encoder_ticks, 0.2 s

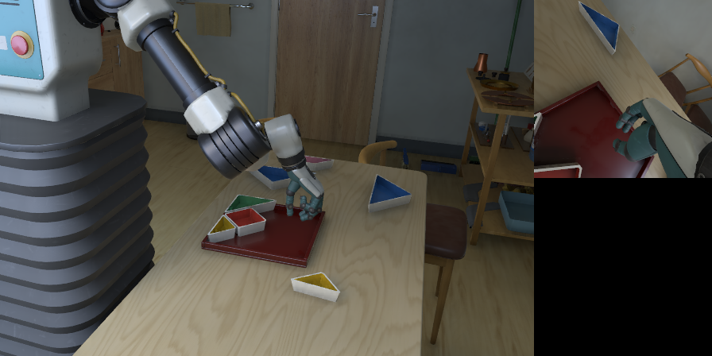R joints -28 46 109 18 -73 89, 263 -465 822, -8 26 -96, 35 -90 -27, 18, tips 15 30 125, 24 63 125, 6 63 125, -10 40 66, -22 39 60. Torso joints 442. Base. Camera -836 -705 1413, 88 26 -41, 30 -95 3
1725,2566,3283,2256,1221,3059,18,15,30,125,24,63,125,6,63,125,-10,40,66,-22,39,60,442,0,0,2048

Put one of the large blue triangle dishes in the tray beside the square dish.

1692,2694,3208,2399,1259,3257,18,15,30,125,24,62,125,6,64,125,-10,40,66,-22,39,60,442,0,0,2048
